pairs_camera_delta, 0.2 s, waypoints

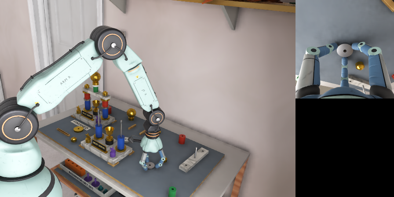R 10 292 1132, -6 91 41, 61 -29 74, 44, tips 0 -30 146, 25 15 146, -27 15 147. Base. Camera 754, 6 -91 -41

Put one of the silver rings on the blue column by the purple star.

position x=-1 y=+0 z=+0 rotation rx=+0.1 ry=+0.2 rz=+0.1 grip=-18 thumb thumb_x=+0 thumb_y=+4 thumb_z=+0 index index_x=-3 index_y=-2 index_z=+0 middle middle_x=+5 middle_y=-3 middle_z=+0 | base forward=+0 left=+0 turn_left=+0.0
